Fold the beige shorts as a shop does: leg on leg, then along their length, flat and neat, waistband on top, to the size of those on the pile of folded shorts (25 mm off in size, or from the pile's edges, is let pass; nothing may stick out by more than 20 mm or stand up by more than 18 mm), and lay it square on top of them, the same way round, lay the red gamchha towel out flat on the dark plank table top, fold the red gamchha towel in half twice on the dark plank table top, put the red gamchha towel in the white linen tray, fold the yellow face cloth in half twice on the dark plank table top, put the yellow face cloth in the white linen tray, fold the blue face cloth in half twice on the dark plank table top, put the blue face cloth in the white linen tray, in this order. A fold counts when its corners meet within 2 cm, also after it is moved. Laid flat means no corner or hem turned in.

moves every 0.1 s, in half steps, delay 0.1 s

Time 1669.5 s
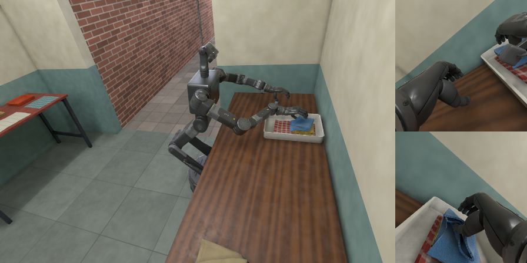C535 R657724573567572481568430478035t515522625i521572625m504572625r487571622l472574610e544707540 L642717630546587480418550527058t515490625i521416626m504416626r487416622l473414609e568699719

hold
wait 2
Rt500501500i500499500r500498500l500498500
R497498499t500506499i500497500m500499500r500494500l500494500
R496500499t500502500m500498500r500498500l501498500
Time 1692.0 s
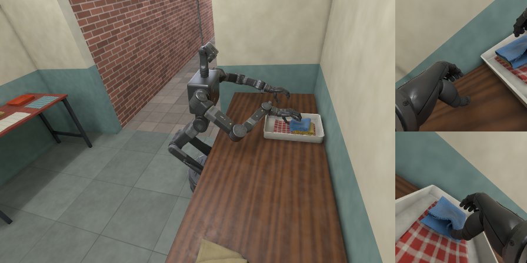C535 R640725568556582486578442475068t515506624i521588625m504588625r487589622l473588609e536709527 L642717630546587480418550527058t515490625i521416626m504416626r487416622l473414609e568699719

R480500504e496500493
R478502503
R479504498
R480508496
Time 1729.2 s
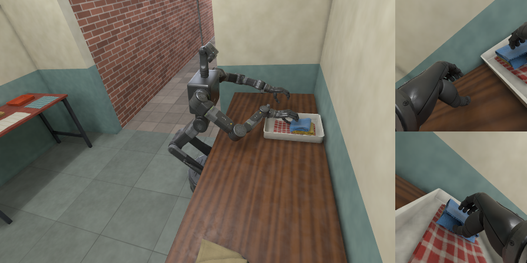C535 R643730575565574483571433477044t515517625i521576625m504577625r487577622l472579609e536713534 L642717631546587480418550527058t515490625i521416626m504416626r487416622l473414609e568699719

R507494496501500497500
R507494496
R507494496
R507494496
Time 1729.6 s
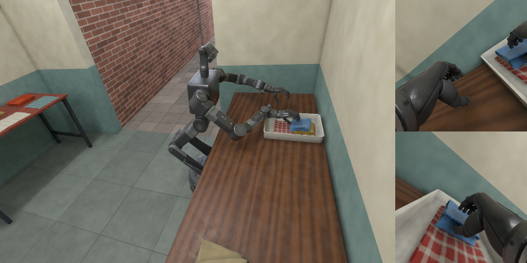C535 R645730575566573483570432477044t515517625i521576625m504577625r487577622l472579609e537713535 L642717630546587480418550527058t515490625i521416626m504416626r487416622l473414609e568699719

R505494496
R505492496
R505490496
R503490497
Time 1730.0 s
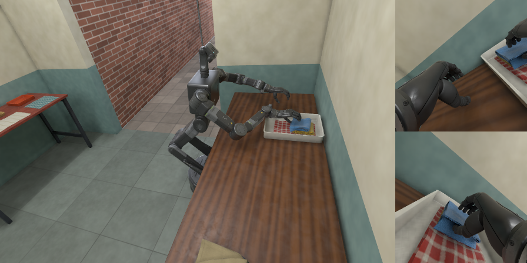C535 R646729574566573483570432477044t515517625i521576625m504577625r487577622l472579609e538712535 L642717630546587480418550527058t515490625i521416626m504416626r487416622l473414609e568699719

R503490497
R503490497
R503490497
R503490497
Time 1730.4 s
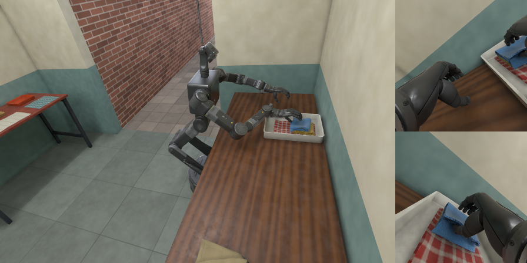C535 R648728574566573483570432477044t515517625i521576625m504577625r487577622l472579609e538711535 L642717630546587480418550527058t515490625i521416626m504416626r487416622l473414609e568699719

R503492497
R503492497
Re506492498
hold
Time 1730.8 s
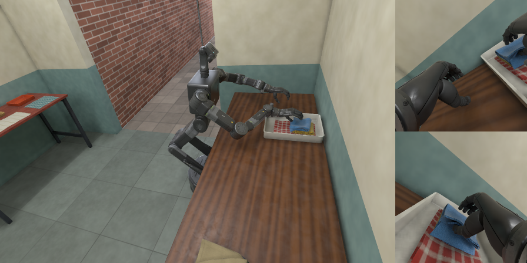C535 R649726573566573483570432477044t515517625i521576625m504577625r487577622l472579609e539711535 L642717630546587480418550527058t515490625i521416626m504416626r487416622l473414609e568699719

hold
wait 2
R497500499
R500500500499500498500
R502500499
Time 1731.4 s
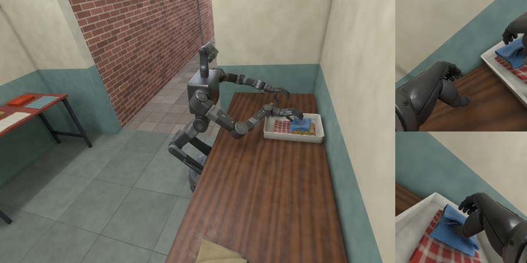C535 R649726573566573483570432477044t515517625i521576625m504577625r487577622l472579609e539710535 L642717630546587480418550527058t515490625i521416626m504416626r487416622l473414609e568699719

R504500501497500499500
R504500499499500496500
R504498499499500496500
R503498497
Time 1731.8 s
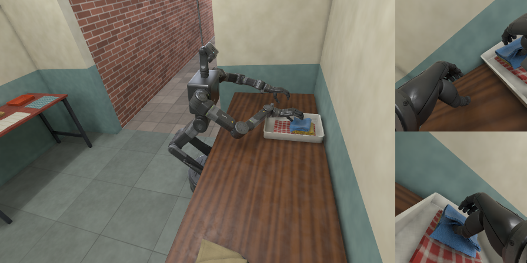C535 R650727573567572482569431478044t515517625i521576625m504577625r487577622l472579609e540710536 L642717631546587480418550527058t515490625i521416626m504416626r487416622l473414609e568699719

R504496499499500498500
R503496497
R501496497499500498500
hold
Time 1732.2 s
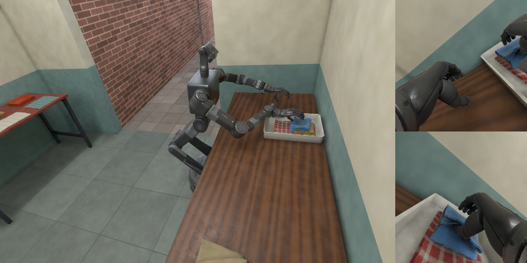C535 R651727573568571482568430478044t515517625i521576625m504577625r487577622l472579609e540710536 L642717631546587480418550527058t515490625i521416626m504416626r487416622l473414609e568699719

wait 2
Ri500499500m500499500r500499500l500499500
Rt500503500i500497500m500498500r500497500l500497500
R496500499t500505499i500498500m500499500r500494500l500494500
R494502500501500502500t501509499i500496500m500499500
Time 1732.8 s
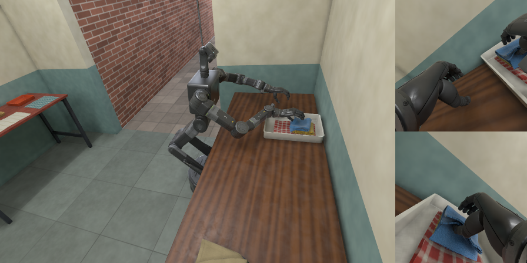C535 R651727573568571481567429478041t515519625i521574625m504575625r487575622l472577609e540710536 L642717630546587480418550527058t515490625i521416626m504416626r487416622l473414609e568699719

R494502500t500503500m500496500r500498500l500498500
R494500500t500502500m500499500r500497500l500497500
R494500500501500502500t500499500i500498500m500499500r500498500l500498500
R494500500t500503500i500495500m500495500r500496500l500496500
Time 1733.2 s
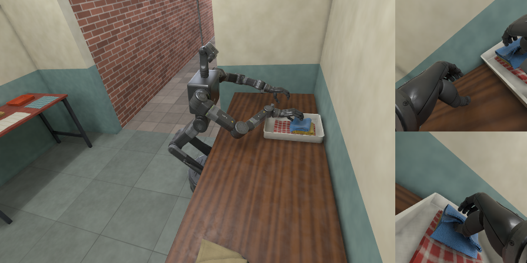C535 R650727573567572481568430478033t515524624i521571625m504573625r487570622l472572609e540710536 L642717630546587480418550527058t515490625i521416626m504416626r487416622l473414609e568699719

R494500502503500501500m500495500
R494502502t500503500i500495500m500495500r500496500l500496500
R494502502501500502500t500503500m500495500
R494500500t500501500i500499500m500499500r500495500l500495500
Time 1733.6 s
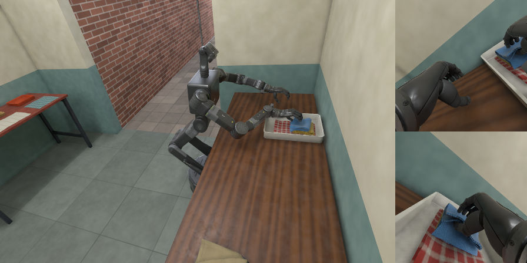C535 R650728574567572482569431477025t515527624i521565625m504568625r487566622l472568609e539711536 L642717630546587480418550527058t515490625i521416626m504416626r487416622l473414609e568699719

R494500500501500502500t500507499i500496499m500499500r500496500l501495500
Rt500503500i500495500m500496500r500496500
R494502500t500503500l500498500
R494500500501500502500t500502500i500497500m500495500r500498500l500498500
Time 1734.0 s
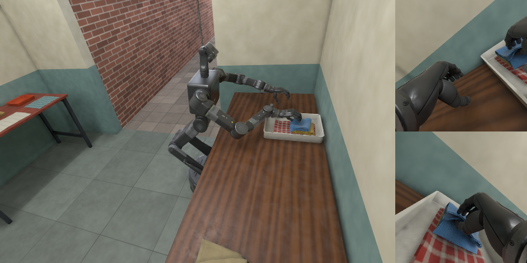C535 R649729574566573482570432477016t515531624i521561625m504564625r487561622l473563609e539711536 L642717630546587480418550527058t515490625i521416626m504416626r487416622l473414609e568699719

R494500500t500503500i500498500m500496500
Rt500503500r500499500
R497498499i500498500m500499500r500495500l500496500
Rt500507498i500495498m500498499r500494500l500494500
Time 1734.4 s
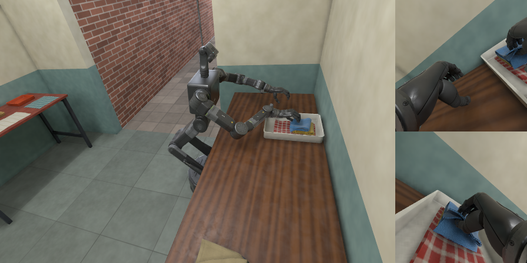C535 R648729574565574482570433477010t516534624i521559625m504559625r487559622l473561609e539711536 L642717630546587480418550527058t515490625i521416626m504416626r487416622l473414609e568699719

Rt501512496i500492497m500496498r500495500
Rt501511496
Rt501510497
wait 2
Rr500499500l500499500
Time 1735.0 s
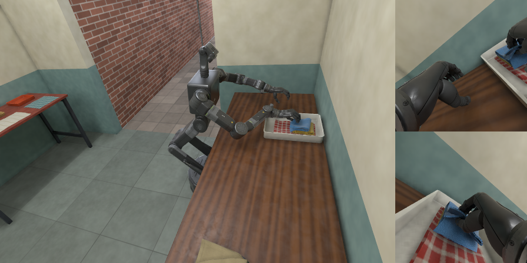C535 R648729574565574482570433477005t516538623i521557625m504558624r487553622l472555609e539711536 L642717630546587480418550527058t515490625i521416626m504416626r487416622l473414609e568699719

Rt500507498i499494499
R496498499i499495499m500497500
R494500500t500506498
R490500501t500505499i500496499r500499500l500499500
R490500501t500503499i500497499
R490500501t500502499m500498499r500499500l500499500
